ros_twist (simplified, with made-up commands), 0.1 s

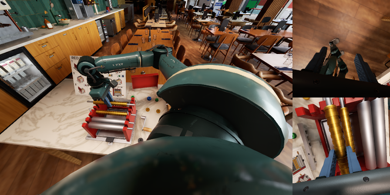R 425 -234 180, -13 -8 -99, -49 87 0, 23. L 262 422 261, 0 -1 -100, 82 -58 0, 61. Base. Head -55 46. Camera 76 -66 569, 40 -57 -72, -82 -57 0

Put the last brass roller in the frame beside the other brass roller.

right_twist: {linear: {x: 0.005, y: 0.003, z: -0.026}, angular: {x: 0.01, y: -0.10, z: 0.00}}
right_gripper: {position: 0.000}
left_twist: {linear: {x: 0.000, y: 0.000, z: 0.000}, angular: {x: 0.00, y: 0.00, z: 0.00}}
left_gripper: {position: 0.061}
cmd_vel: {linear: {x: 0.000, y: 0.000}, angular: {z: 0.00}}
head: {pan: 0.00, tilt: 0.00}
